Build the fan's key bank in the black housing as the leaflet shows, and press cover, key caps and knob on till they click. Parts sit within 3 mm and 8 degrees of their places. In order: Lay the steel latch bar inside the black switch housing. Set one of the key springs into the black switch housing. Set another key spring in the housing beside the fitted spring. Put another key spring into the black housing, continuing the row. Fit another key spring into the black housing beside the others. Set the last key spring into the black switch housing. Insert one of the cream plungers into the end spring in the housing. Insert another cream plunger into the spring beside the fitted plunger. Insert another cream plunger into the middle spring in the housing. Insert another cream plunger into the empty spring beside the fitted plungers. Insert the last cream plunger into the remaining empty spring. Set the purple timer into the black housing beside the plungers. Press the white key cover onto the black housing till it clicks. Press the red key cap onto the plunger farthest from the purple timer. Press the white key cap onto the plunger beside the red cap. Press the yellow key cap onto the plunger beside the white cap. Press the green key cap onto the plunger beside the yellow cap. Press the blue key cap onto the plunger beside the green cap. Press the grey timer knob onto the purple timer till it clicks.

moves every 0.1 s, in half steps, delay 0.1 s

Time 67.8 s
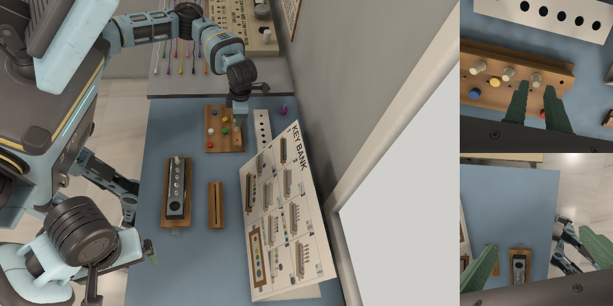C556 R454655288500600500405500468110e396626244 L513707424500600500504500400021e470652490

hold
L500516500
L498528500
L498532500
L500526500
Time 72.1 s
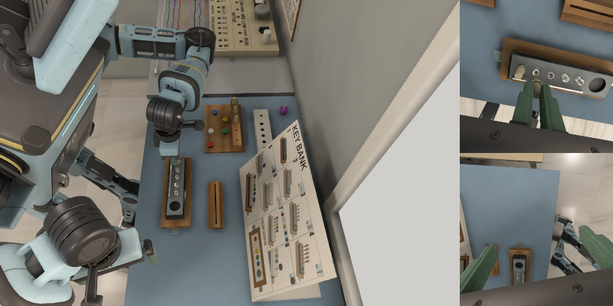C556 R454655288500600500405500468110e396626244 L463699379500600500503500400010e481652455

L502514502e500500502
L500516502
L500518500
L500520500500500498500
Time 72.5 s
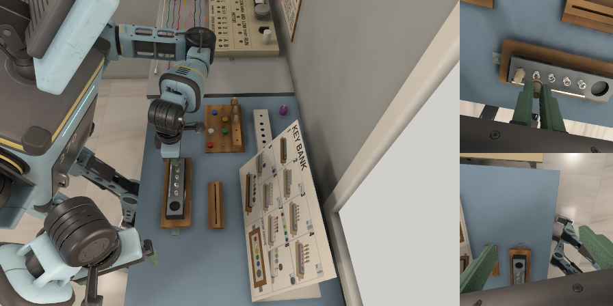C556 R454655288500600500405500468110e396626244 L463703380500600500503500400010e481653456

L500520500
L500518500
L500516498
L500514500
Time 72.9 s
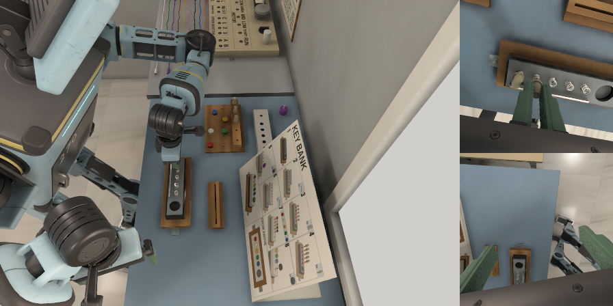C556 R454655288500600500405500468110e396626244 L463707380501600500503500400010e481655456

L500510500
hold
hold
L500502500
L500492500
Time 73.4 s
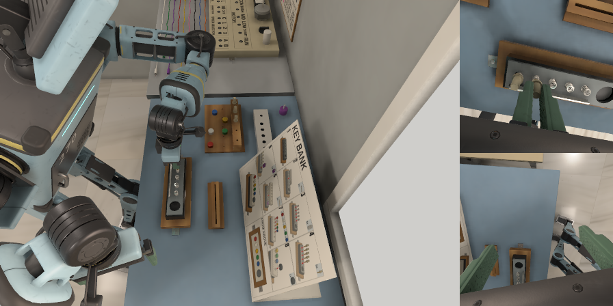C556 R454655288500600500405500468110e396626244 L463707380501600500503500400010e481655456

L498476500
L498464500
L500468500
L500476500
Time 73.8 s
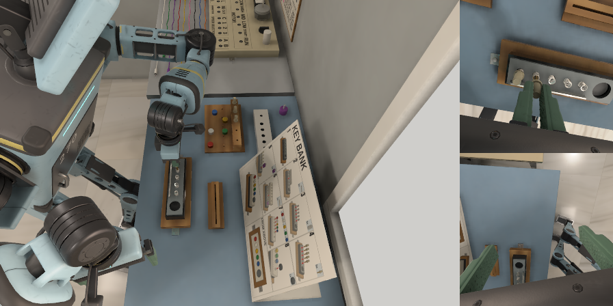C556 R454655288500600500405500468110e396626244 L463702380501600499503499400010e481652455

L500486500
hold
L500500500
hold
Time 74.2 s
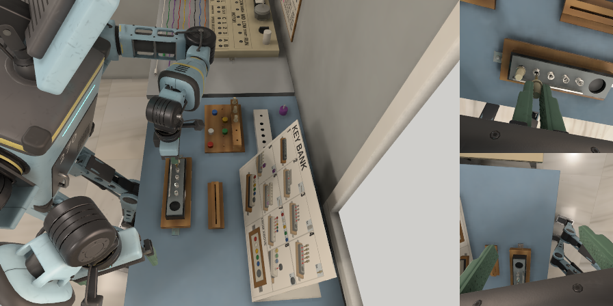C556 R454655288500600500405500468110e396626244 L463699380501600500503500400010e481651455

L500502500
L500506500
L500512500
L500514500
L500514500
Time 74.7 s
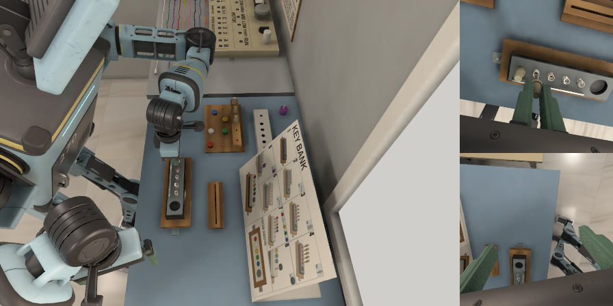C556 R454655288500600500405500468110e396626244 L463701380501600500503500400010e481653455

L500512500
L500510500
hold
hold
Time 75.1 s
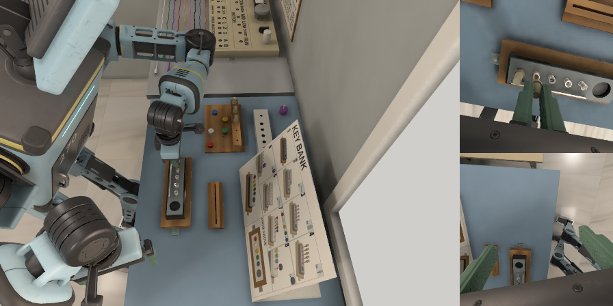C556 R454655288500600500405500468110e396626244 L463703380501600500503500400010e481654455

hold
L500506500
L500514500
L500516500
L500516500
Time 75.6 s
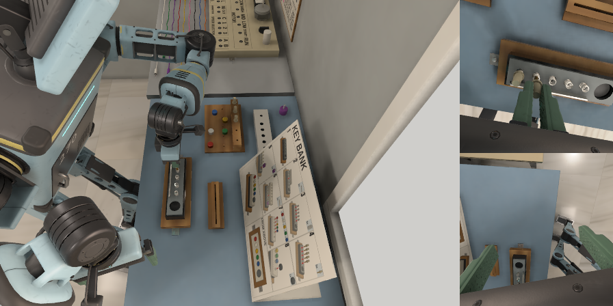C556 R454655288500600500405500468110e396626244 L463706380501600500503499400010e481655456

L500516500
L500514500
L500508500
hold
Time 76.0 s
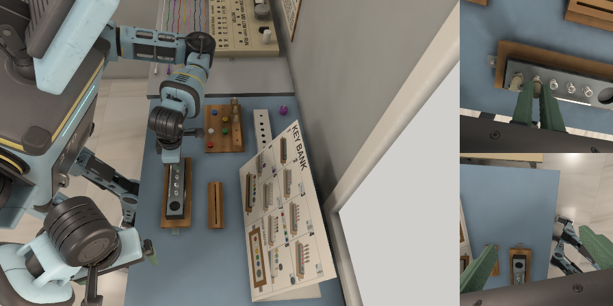C556 R454655288500600500405500468110e396626244 L463709380501600500503500400010e481657456

hold
L500506500
L500512500500500500510e500500502
L500510500500500500507
hold
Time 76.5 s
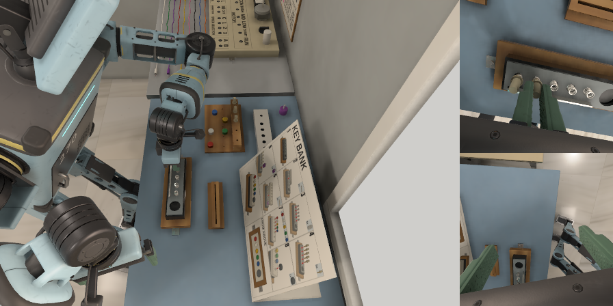C556 R454655288500600500405500468110e396626244 L463710380501600499503499400020e481657456

hold
L500496500
L500478500
L502460502
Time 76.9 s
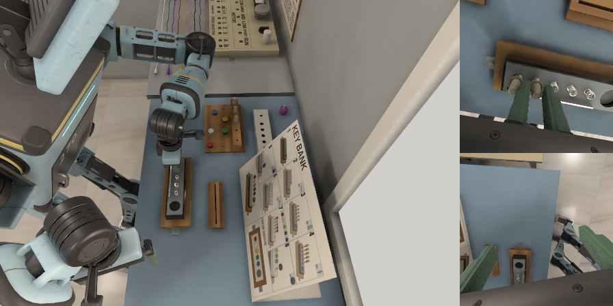C556 R454655288500600500405500468110e396626244 L463709380501600500503500400017e481656456

L509454510
L519454523500498502504
L539466546
L556478565498500500500
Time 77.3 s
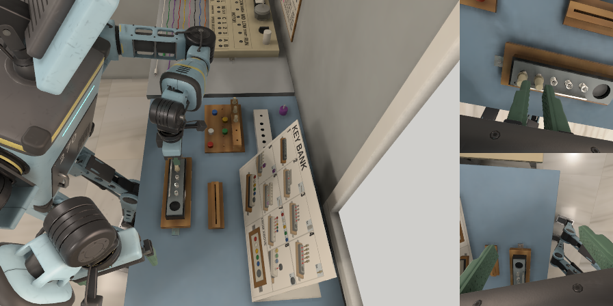C556 R454655288500600500405500468110e396626244 L466700383500600500504500400021e481651462

L565490574
L567500576e477490580
L565508576e474490572
L565512578
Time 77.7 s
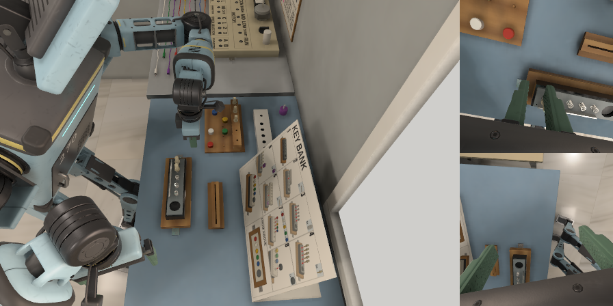C556 R454655288500600500405500468110e396626244 L481698399500600499504499400021e475649480

L565518578
L565520576
L565520574
L565522574
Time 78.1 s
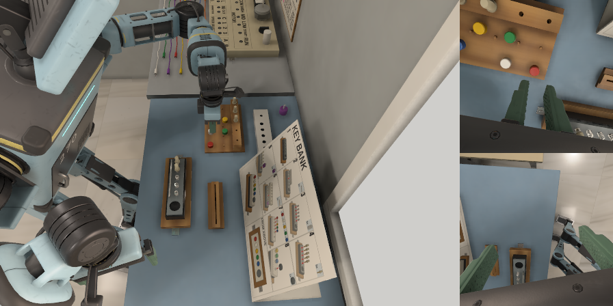C556 R454655288500600500405500468110e396626244 L495702417500600499504499400021e469650492

L564520572
L562516566e485494521
L549512553
L534510538
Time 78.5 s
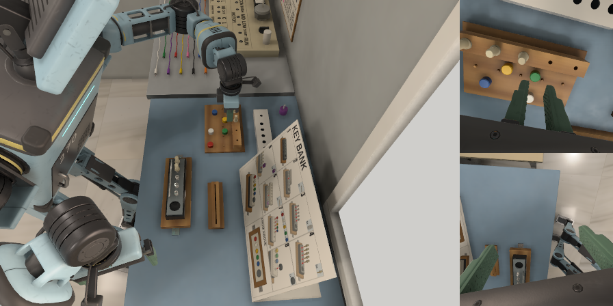C556 R454655288501600500405500468110e396626244 L509706432500600499504499400021e465650497

L519506519502500500500
hold
hold
hold
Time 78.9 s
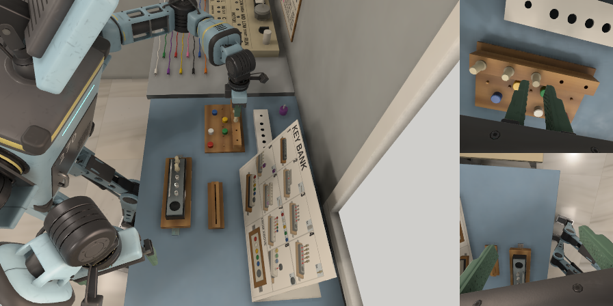C556 R454655288500600500405500468110e396626244 L512707435500600500504500400021e465650497

hold
L500514500
L500528500
L498532500
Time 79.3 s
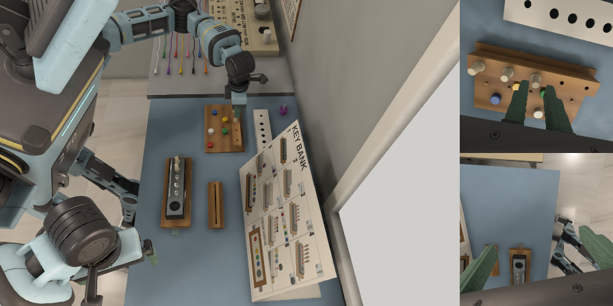C556 R454655288500600500405500468110e396626244 L512710435500600500504500400021e465651497

L500526500
L500518500
L500512500
L500506500
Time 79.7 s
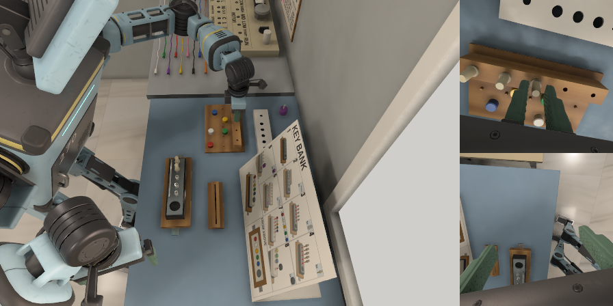C556 R454655288500600500405500468110e396626244 L512714435500600500504500400021e465653497

L500504500
L500502500500500500478
hold
hold
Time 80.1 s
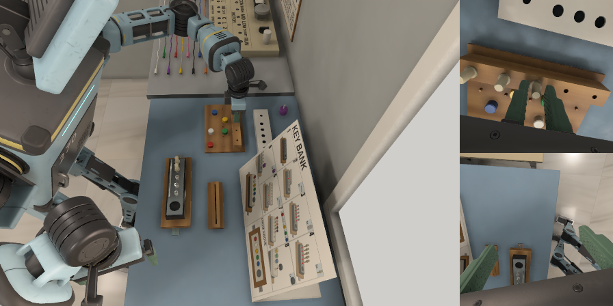C556 R454655288500600500405500468110e396626244 L512715435500600500504500400011e465654497

hold
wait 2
L500482500
L500464500
L500454500
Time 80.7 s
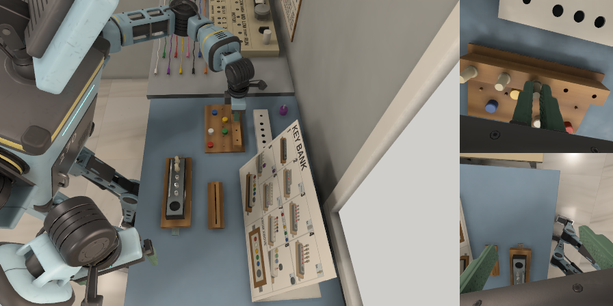C556 R454655288500600500405500468110e396626244 L512712435500600500504500400010e465652497

L496452498
L487450485
L474450469e510476491
L457454446
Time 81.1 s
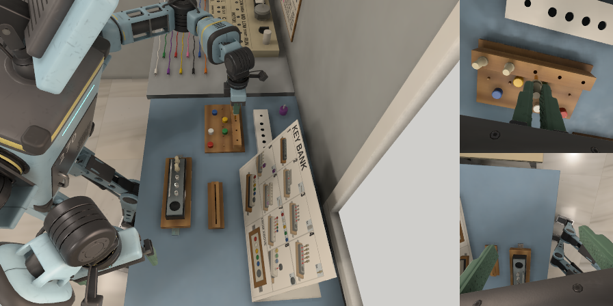C556 R454655288500600500405500468110e396626244 L510702433500600500504500400010e466648497

L442460429
L435464420
L435468418502502502500
L435472418e533486444
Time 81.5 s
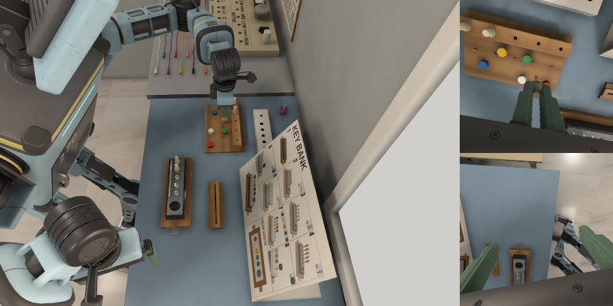C556 R454655288500600500405500468110e396626244 L498693418501600500504500400010e471646489

L435474416e532484436
L435478416e530488432
L435484414e528490428
L435490412498500500500
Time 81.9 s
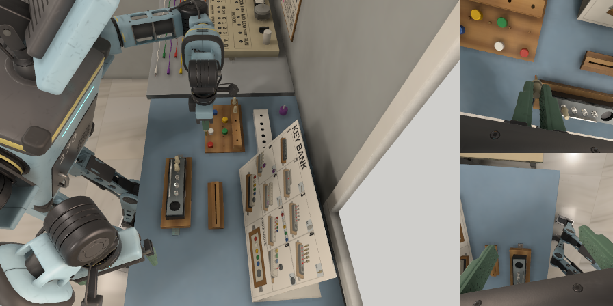C556 R454655288500600500405500468110e396626244 L483687399500600501503501400010e478643473

L437496412
L439506414
L443516419498498498500
L456532439
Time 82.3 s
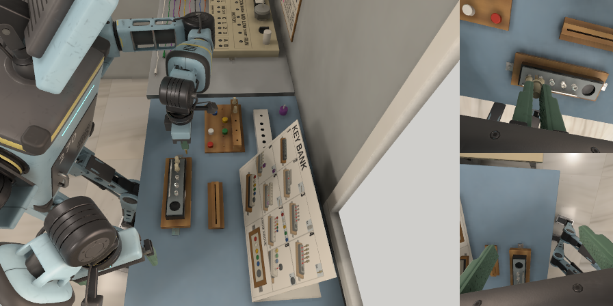C556 R454655288500600500405500468110e396626244 L469688380500600500503500400010e482643454

L472542464
L487548483
L498546496
L502528500
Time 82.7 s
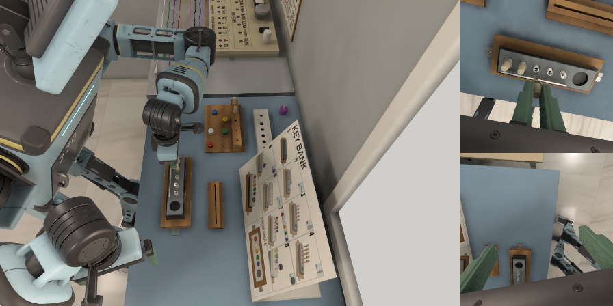C556 R454655288500600500405500468110e396626244 L463697372501600500504500400010e482649448

hold
hold
hold
L500504502
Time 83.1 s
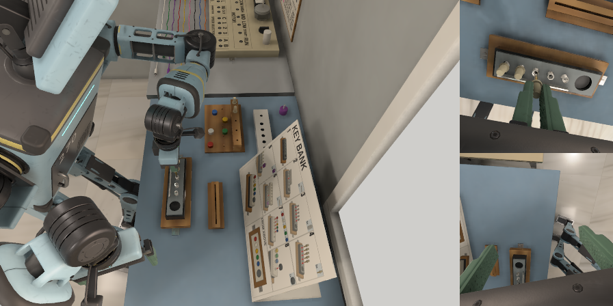C556 R454655288500600500405500468110e396626244 L464699372501600499504499400010e482650448

L500512502
L500516500
L500516500
L500518500e500502500
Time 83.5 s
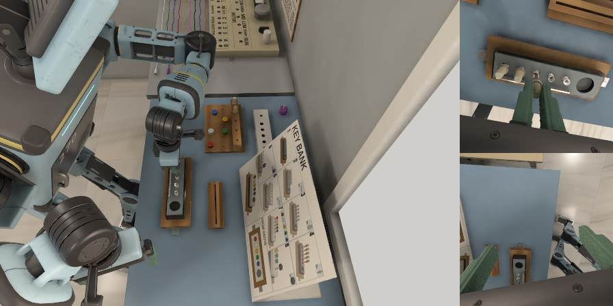C556 R454655288500600500405500468110e396626244 L464702373501600499504499400010e482651449

L500522500
L502520500
L500518500
L500516500
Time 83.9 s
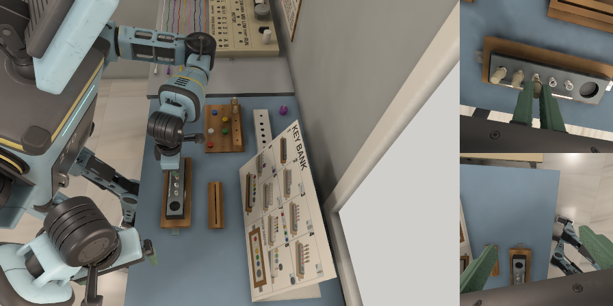C556 R454655288500600500405500468110e396626244 L464706373501600499504499400010e482653449

L500514500
hold
hold
hold
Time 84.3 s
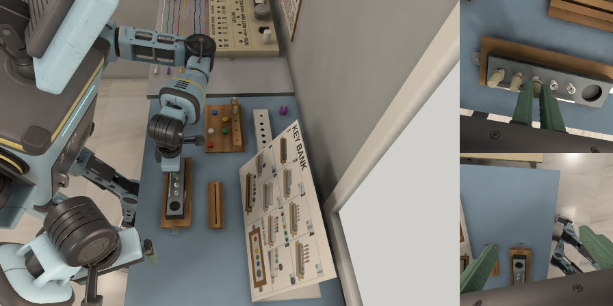C556 R454655288500600500405500468110e396626244 L464708373501600499504499400010e481654449

L500506500
L500512500500500500510
L500510500500500500507
hold
hold
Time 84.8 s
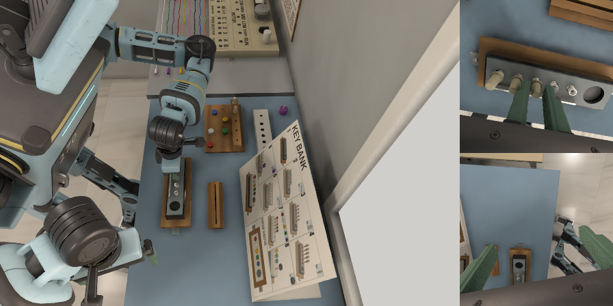C556 R454655288500600500405500468110e396626244 L464710373501600499504499400017e481655449

L500496500
L500478500
L502458502
L509450513
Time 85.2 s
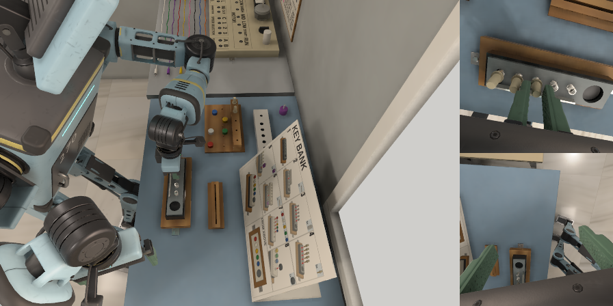C556 R454655288500600500405500468110e396626244 L464707373501600499504499400017e482653449

L520452531500500500504
L533464554
L547476575
L555488585500498502500e485486589
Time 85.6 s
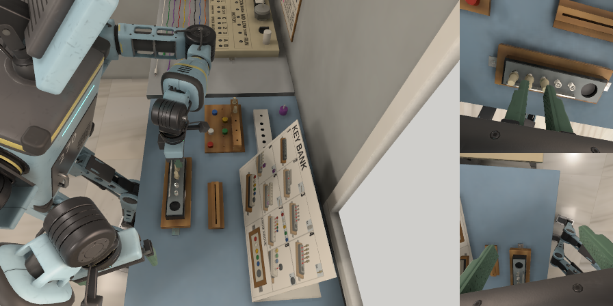C556 R454655288500600500405500468110e396626244 L469698382501600499504499400021e481648461

L555498587e479490589
L555506587e473498588
L555510587e469500582
L555516587e466502574
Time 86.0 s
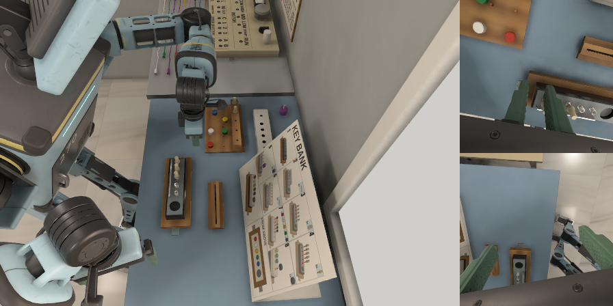C556 R454655288500600500405500468110e396626244 L482697401500600499505499400021e475647481

L555518587
L555520585
L555520585
L555520585
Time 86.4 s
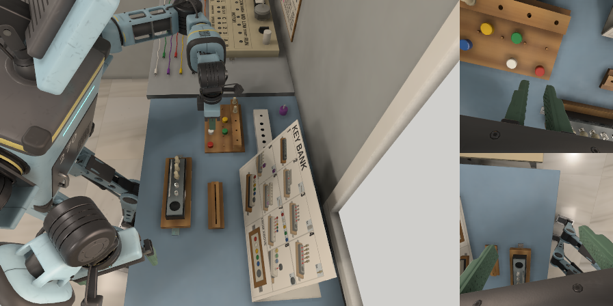C556 R454655288500600500405500468110e396626244 L494702420500600499505499400021e467648495

L555520585
L555518583e470494538
L551514579
L542510564500502498500
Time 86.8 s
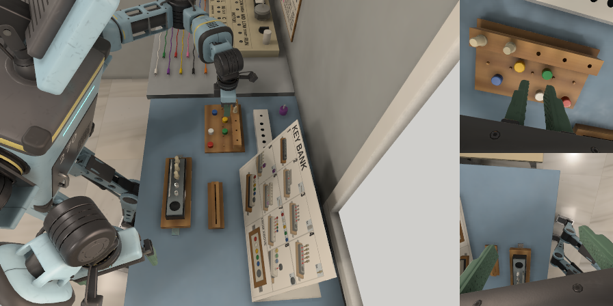C556 R454655288500600500405500468110e396626244 L506706439500600500505500400021e461648503

L529506544
L515502523
L504502508502500500500
hold
